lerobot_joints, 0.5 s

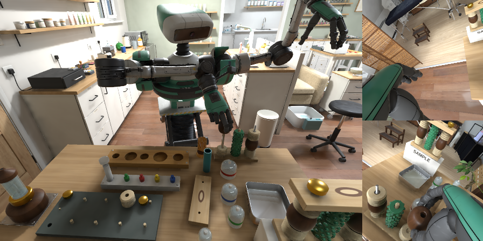R joints 113 20 -93 120 64 -81 111, 408 96 165, 1 27 -96, 100 -3 1, 41, tips 15 18 124, 24 74 125, 6 75 125, -10 43 56, -22 42 51. L joints 162 84 -94 102 88 -116 30, 342 448 431, 0 0 -100, -95 -30 0, 96, tips 15 12 123, 21 -106 124, 4 -106 125, -13 -107 122, -28 -104 102. Torso joints 237. Base. Camera 949 -157 530, -85 13 -51, 17 99 -2
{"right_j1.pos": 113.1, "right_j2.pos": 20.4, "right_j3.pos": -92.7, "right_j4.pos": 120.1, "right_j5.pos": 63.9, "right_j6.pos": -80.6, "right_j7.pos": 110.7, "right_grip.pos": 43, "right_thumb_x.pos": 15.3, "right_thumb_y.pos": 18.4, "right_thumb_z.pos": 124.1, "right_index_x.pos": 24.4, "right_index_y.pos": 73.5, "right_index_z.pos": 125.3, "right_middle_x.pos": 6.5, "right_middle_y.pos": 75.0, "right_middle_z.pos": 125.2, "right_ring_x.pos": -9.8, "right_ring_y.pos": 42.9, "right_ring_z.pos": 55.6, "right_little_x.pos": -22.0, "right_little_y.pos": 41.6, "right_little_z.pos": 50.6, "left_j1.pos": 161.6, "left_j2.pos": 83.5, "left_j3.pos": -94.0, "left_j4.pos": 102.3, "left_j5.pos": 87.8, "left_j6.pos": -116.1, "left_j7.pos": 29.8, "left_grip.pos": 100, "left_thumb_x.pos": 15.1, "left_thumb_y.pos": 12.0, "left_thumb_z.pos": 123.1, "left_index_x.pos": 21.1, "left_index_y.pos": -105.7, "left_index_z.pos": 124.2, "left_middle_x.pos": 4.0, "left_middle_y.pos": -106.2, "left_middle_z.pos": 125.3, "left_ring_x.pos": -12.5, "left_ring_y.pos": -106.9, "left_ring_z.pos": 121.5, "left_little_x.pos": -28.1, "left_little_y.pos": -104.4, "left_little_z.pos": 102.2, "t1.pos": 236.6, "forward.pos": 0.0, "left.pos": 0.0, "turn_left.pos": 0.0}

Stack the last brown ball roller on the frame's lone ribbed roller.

{"right_j1.pos": 109.9, "right_j2.pos": 19.7, "right_j3.pos": -98.1, "right_j4.pos": 121.3, "right_j5.pos": 57.2, "right_j6.pos": -78.1, "right_j7.pos": 114.7, "right_grip.pos": 27, "right_thumb_x.pos": 17.0, "right_thumb_y.pos": 44.0, "right_thumb_z.pos": 117.6, "right_index_x.pos": 22.8, "right_index_y.pos": 60.4, "right_index_z.pos": 122.5, "right_middle_x.pos": 6.0, "right_middle_y.pos": 60.5, "right_middle_z.pos": 121.1, "right_ring_x.pos": -10.0, "right_ring_y.pos": 42.2, "right_ring_z.pos": 55.9, "right_little_x.pos": -21.6, "right_little_y.pos": 41.6, "right_little_z.pos": 50.6, "left_j1.pos": 161.7, "left_j2.pos": 83.4, "left_j3.pos": -93.9, "left_j4.pos": 102.2, "left_j5.pos": 87.8, "left_j6.pos": -116.2, "left_j7.pos": 29.7, "left_grip.pos": 100, "left_thumb_x.pos": 15.1, "left_thumb_y.pos": 12.0, "left_thumb_z.pos": 123.1, "left_index_x.pos": 21.1, "left_index_y.pos": -105.7, "left_index_z.pos": 124.2, "left_middle_x.pos": 4.0, "left_middle_y.pos": -106.2, "left_middle_z.pos": 125.3, "left_ring_x.pos": -12.5, "left_ring_y.pos": -106.9, "left_ring_z.pos": 121.5, "left_little_x.pos": -28.1, "left_little_y.pos": -104.4, "left_little_z.pos": 102.2, "t1.pos": 235.8, "forward.pos": 0.1, "left.pos": 0.1, "turn_left.pos": 0.0}
